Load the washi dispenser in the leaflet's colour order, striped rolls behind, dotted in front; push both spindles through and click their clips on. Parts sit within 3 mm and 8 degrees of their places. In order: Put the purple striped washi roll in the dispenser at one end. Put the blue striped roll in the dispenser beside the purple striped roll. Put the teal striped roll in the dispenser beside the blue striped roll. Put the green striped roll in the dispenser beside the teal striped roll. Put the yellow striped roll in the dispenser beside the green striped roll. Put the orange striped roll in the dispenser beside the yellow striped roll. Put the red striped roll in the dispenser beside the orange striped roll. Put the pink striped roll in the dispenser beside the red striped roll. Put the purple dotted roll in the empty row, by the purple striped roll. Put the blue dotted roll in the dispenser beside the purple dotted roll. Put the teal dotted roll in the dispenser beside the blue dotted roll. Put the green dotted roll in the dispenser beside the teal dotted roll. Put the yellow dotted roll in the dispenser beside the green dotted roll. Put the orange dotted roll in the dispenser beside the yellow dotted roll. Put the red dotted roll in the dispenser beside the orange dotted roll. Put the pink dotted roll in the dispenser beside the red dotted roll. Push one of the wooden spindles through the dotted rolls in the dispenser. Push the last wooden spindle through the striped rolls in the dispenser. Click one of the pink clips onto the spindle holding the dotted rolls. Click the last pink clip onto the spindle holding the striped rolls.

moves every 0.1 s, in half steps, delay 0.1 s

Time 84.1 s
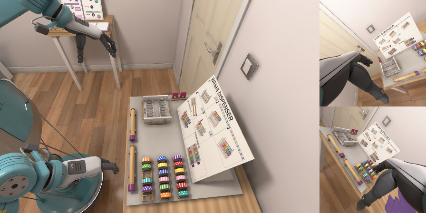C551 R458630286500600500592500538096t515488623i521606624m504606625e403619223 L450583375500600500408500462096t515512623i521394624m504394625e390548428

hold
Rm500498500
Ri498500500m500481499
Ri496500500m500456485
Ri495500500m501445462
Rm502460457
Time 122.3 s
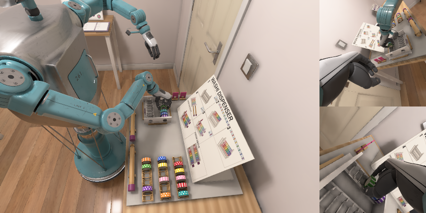C551 R516677393502598480599500510021t514521624i515571625m507545562e459628333 L499636461517599502436510576016t516469624i524438625m506438625e421583524

R501502490526500501500
R501502490526500501500
R501502490523500503500t501510498i501491498
R500506493514500501500t500503500i500497500
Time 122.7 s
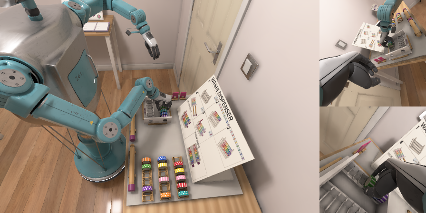C551 R516677392500600497599500510022t514521624i515571625m507545562e456630325 L499636461517599502436510576016t516469624i523438625m506438625e421583524

R501508497505500501500t500499500i500501500
Rt500499500i500501500
Rt500498500i500501500
Rt500498500i500502500
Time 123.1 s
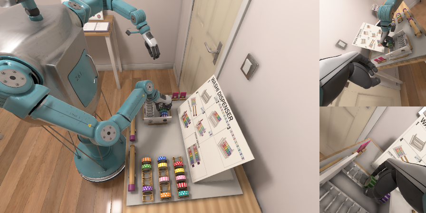C551 R516678391500600500599500510025t514519624i515574625m507545562e456631324 L499636461517599502436509576016t516469624i524438625m506438625e421583524

Rt500495500i500505500m500499502
R500502500i500505500m500499506
Rt501497500i500503500m500500507
R500498500m500500506
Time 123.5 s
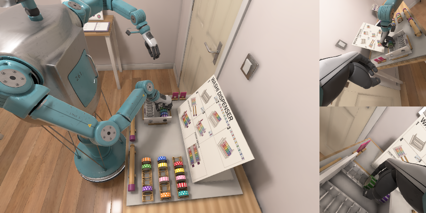C551 R516678391500600500599500510031t514515624i515578625m507544568e456631324 L499636461517599502436509576016t516469624i524438625m506438625e421583524

R500486493t501500500m500500506
R503470485
R502454468e509484464
R501446451m500500501e509480448
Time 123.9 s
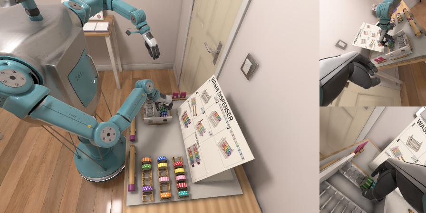C551 R516672388500600500599500510031t515515624i515578625m507544573e457629321 L499636461517599502436510576016t516469624i524438625m506438625e421583524

R500460424e496486430
R498482406e480492419
R495496396e471492410
R496500394e466488411
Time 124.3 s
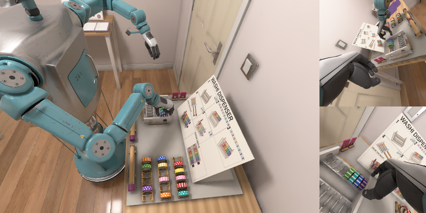C551 R516667372500600500599500510031t515515624i515578625m507544574e455627309 L499636461517599502436510576016t516469624i524438625m506438625e421583524

R496502394500502500500e461482414
R496500394
R495500392
R495500392
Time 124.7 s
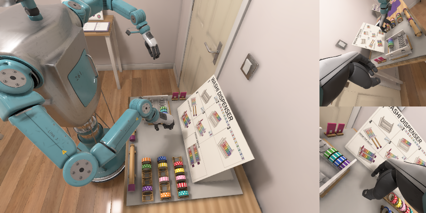C551 R515667347500600500600500510031t515515624i515578625m507544574e445623286 L499636461517599502436510576016t516469624i524438625m506438625e421583524

R498500393
R498500393
R496502394
R494504399
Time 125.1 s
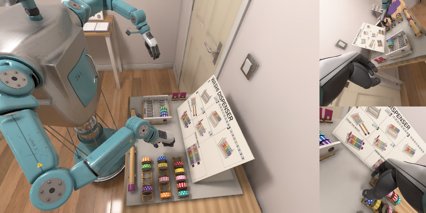C551 R514667324500600500600500510031t515515624i515578625m507544574e435616273 L499636461517599502436510576016t516469624i524438625m506438625e421583524

R497516419500502500500
R499528443
R500532468
R500526488e499500498
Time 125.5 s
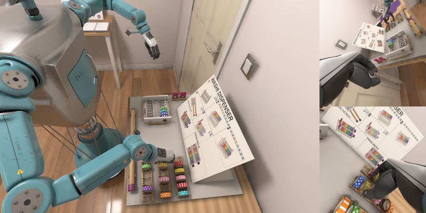C551 R513672311500600500600500509031t515515624i515578625m507544574e429613268 L499636461517599502436510576016t516469624i524438625m506438625e421583524

R499516498
hold
R500500500
hold
R501502502
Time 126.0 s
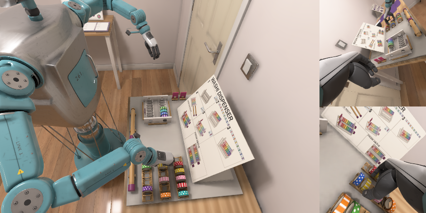C551 R513674311500600500600500509031t515515624i515578625m507544574e429612268 L499636461517599502436509576016t516469624i524438625m506438625e421583524

R501512502
R500522500
R500526500
R500526500t500503500i500497500
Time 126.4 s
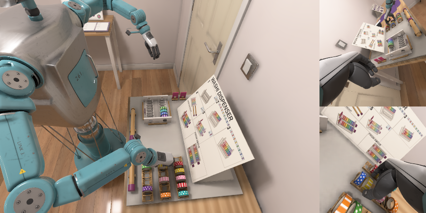C551 R513677311500600500600500509031t515515624i515578625m507544574e429613269 L499636461517599502436509576016t516469624i524438625m506438625e421583524

R500518500t500509500i500492500
R500510500t500501500i500498500
R500504500t500505499i500495499m500500499
Rt501510498i501491498m500500497
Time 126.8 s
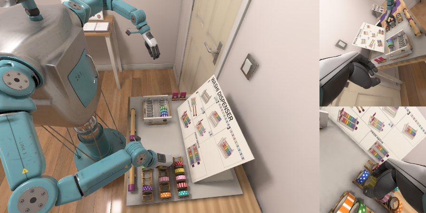C551 R513680311500600500600500509025t515519624i515574625m507544574e429615270 L499636461517599502436509576016t516469624i524438625m506438625e421583524

Rt501514498i501487498
Rm500500497
R500498500t500512498i501488498m500500497
R500484500i501487497m500500497
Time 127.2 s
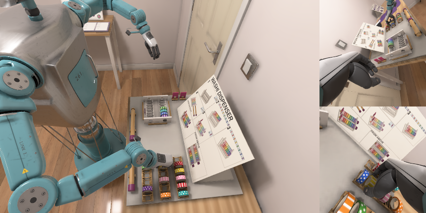C551 R513680311500600500600500509021t515522624i515572625m507544570e429615270 L499636461517599502436509576016t516469624i524438625m506438625e421583524

R500464500t501512497i502487497m500500497
R500436504m500500497
R501422513498500501500
R502436543496500500500m500500497
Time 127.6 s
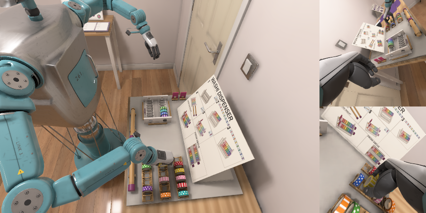C551 R513668312500600499600500509021t515521624i516571625m507544566e430611268 L499636461517599502436509576016t516469624i524438625m506438625e421583524

R501464573494500501500
R502484598493500500500
R502494610491500501500m500501498e560536562
R500500616490500499500e564534574
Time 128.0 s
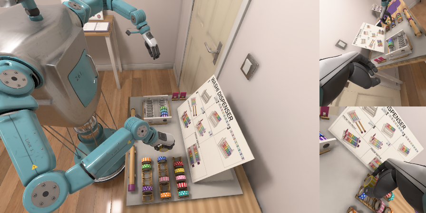C551 R514664328500600495600500509021t515521624i516571625m507544564e436615273 L499636461517599502436509576016t516469624i523438625m506438625e421583524

R503498616490500499500
R503498616490500499500
R501500617490500499500
R501500617490498499500
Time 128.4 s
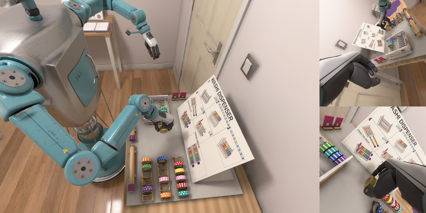C551 R514663355501599487600500508021t515521624i516571625m507545562e452624296 L499636461517599502436509576016t516469624i524438625m506438625e421583524

R501500617490498499500
R501500617491500501500e541500610
R501498617493500500500e535492612
R502498615492500498500e526490612
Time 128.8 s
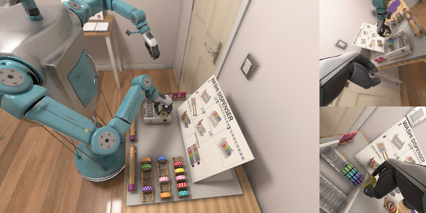C551 R515663376501598481600501509021t515521624i516571625m507545562e459625314 L499636461517599502436509576016t516469624i524438625m506438625e421583524

R501500608492500498500e517488613
R501504592492500498500e512480595
R501514569495498499500e511472570
R501534534e511476531
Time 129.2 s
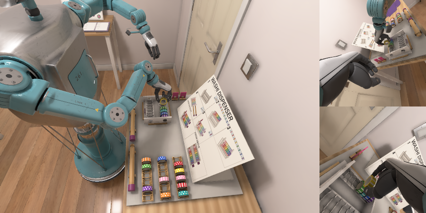C551 R515664399502597474600500509021t515521624i516571625m507545562e464620340 L499636461517599502436509576016t516469624i524438625m506438625e421583524

R502552503500500500500e508486502
R502548487e506496490
R501532486e504498486
R500514493
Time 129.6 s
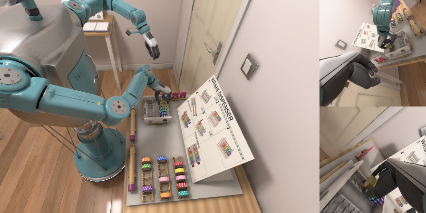C551 R515673398502597474600500509021t515521624i516571625m507545562e465618339 L499636461517599502436509576016t516469624i524438625m506438625e421583524

R501504497
hold
hold
R500510496
R499518494
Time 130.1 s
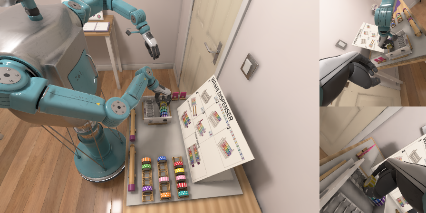C551 R515675398502597474600500509021t515521624i516571625m507545562e465618339 L499636461517599502436509576016t516469624i524438625m506438625e421583524

R499514498
R500504504502500499500
R500500504507500500500
R499500498514500501500
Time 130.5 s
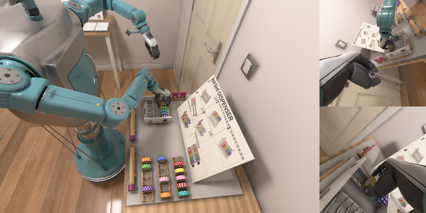C551 R515676398502597476600500509021t515521624i516571625m507545562e465619338 L499636461517599502436509576016t516469624i524438625m506438625e421583524

R500502493522500501500
R501502490527498503500
R501502490527500503500
R501502490523500503500t501509498i501491498
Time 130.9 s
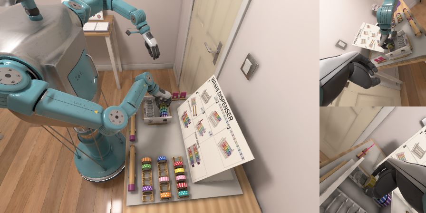C551 R515677397501600493600500509021t515521624i516571625m507545562e463622329 L499636461517599502436510576016t516469624i523438625m506438625e421583524

R500506493514500501500t500503500i500497500
R501508497t500499500i500501500
Rt500499500i500501500
Rt500499500i500502500
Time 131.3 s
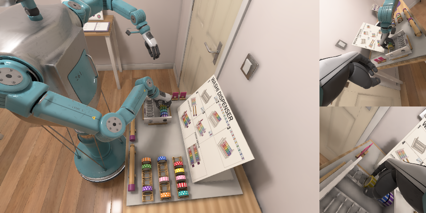C551 R515678396500600500600500509024t515519624i515573625m507545562e462623326 L499636461517599502436509576016t516469624i524438625m506438625e421583524

Rt500498500i500502500
Rt500496500i500504500m500499502
Rt500496500i500504500m500499506
Rm500500507
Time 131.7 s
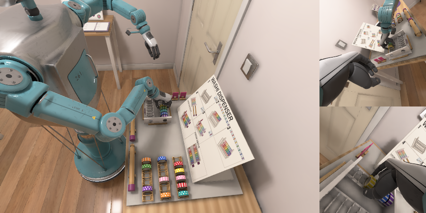C551 R515678396500600500600500509029t515516624i515577625m507544565e462624326 L499636461517599502436509576016t516469624i524438625m506438625e421583524

Rm500500506
R500486493m500500506
R500470484e509486481
R500454468e513478462
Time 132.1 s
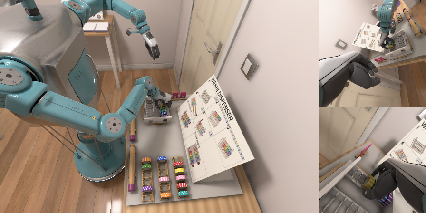C551 R515676395500600500600500509031t515515624i515578625m507544572e462623325 L499636461517599502436509576016t516469624i524438625m506438625e421583524

R496446449
R484460426m500500501
R476484407
R472498396
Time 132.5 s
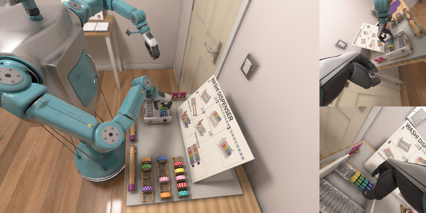C551 R513667380501600500600499509031t515515624i515578625m507544574e461620309 L499636461517599502436510576016t516469624i524438625m506438625e421583524

R471500394e460488400
R469502395e457480402
R469502395
R469502395
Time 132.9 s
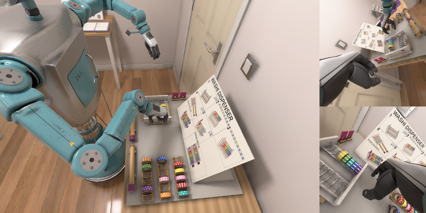C551 R507667361501600500600499509031t515515624i515578625m507544574e455618293 L499636461517599502436510576016t516469624i524438625m506438625e421583524

R471500394
R471500394
R469500395
R470500397e430448432
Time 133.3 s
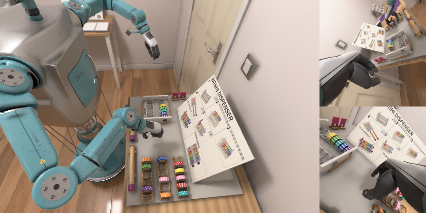C551 R501667338501600500600499509031t515515624i515578625m507544574e441612274 L499636461517599502436510576016t516469624i524438625m506438625e421583524

R472504401e434444443
R478516418
R482528441
R491532468
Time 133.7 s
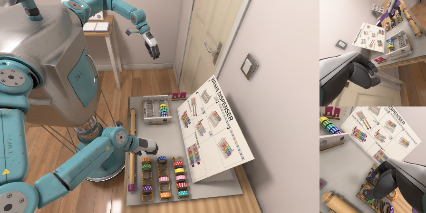C551 R495670318500600500600500509031t515515624i515578625m507544574e425601261 L499636461517599502436510576016t516469624i524438625m506438625e421583524

R497528488
R499516498
R500506500
hold
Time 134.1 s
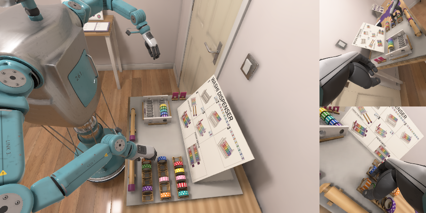C551 R494674317500600500600500509031t515515624i515578625m507544574e424602261 L499636461517599502436509576016t516469624i523438625m506438625e421583524

hold
R500510500
R501522502500502500500
R500528500
R500526500t500503500i500497500
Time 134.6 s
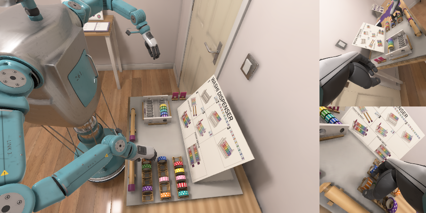C551 R494677317500600500600500509031t515515624i515578625m507544574e425604262 L499636461517599502436509576016t516469624i524438625m506438625e421583524

R500518500t500509500i500492500
R500510500t500502500i500499500
Rt500506499i500495499m500500499
Rt501509498i501491498m500500497
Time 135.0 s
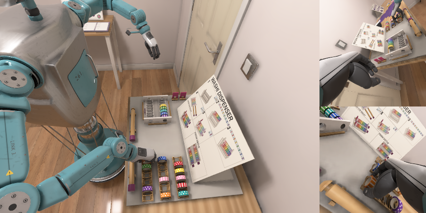C551 R494680317500600500600500508024t515520624i515574625m507544574e425605263 L499636461517599502436509576016t516469624i524438625m506438625e421583524

Rt501513498i501487498
Rm500500497
R500498500i501488498m500500497
R500482500t500512498m500500497
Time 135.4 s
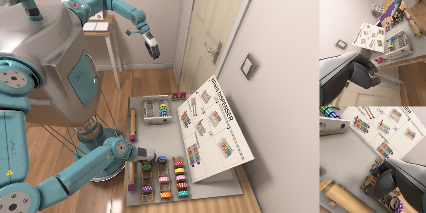C551 R494680317500600500600500508021t515522624i515572625m507544571e425605263 L499636461517599502436509576016t516469624i524438625m506438625e421583524

R501462502m500500497
R501438506t501512498m500500497
R504424514498500501500
R510438541496500500500m500500497
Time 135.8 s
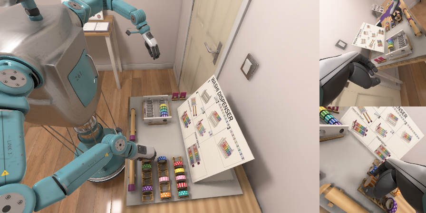C551 R494673317500600500600500508021t515522624i515572625m507544567e425602262 L499636461517599502436509576016t516469624i524438625m506438625e421583524

R516464572494500501500
R521484596493500500500e582542557
R525494610490500499500m500501498
R525498615490500499500
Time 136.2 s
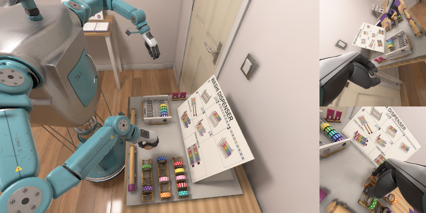C551 R498663333500600495600500508021t515522624i515572625m507544564e440608272 L499636461517599502436509576016t516469624i524438625m506438625e421583524

R525500615490500499500
R525500615490500499500
R525500615490500499500e572522611
R525498615490500499500
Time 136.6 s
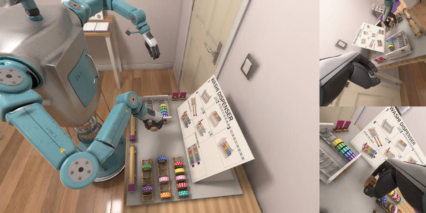C551 R503664357501599488600500508021t515522624i515572625m507545563e457617294 L499636461517599502436509576016t516469624i524438625m506438625e421583524

R527498614492498498500
R524500613492498498500
R524500613492500498500e533494624
R525498615492500498500e525486627
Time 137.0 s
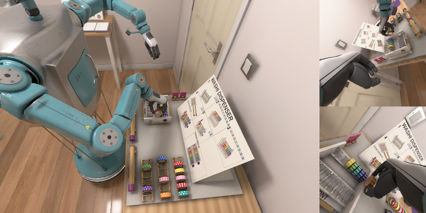C551 R508663378501598482600500509021t515522624i515572625m507545563e464618314 L499636461517599502436509576016t516469624i524438625m506438625e421583524

R522500610493500500500e514480624
R519504593493498500500e510472605
R517512569495498499500e503474581
R512534532e494496545
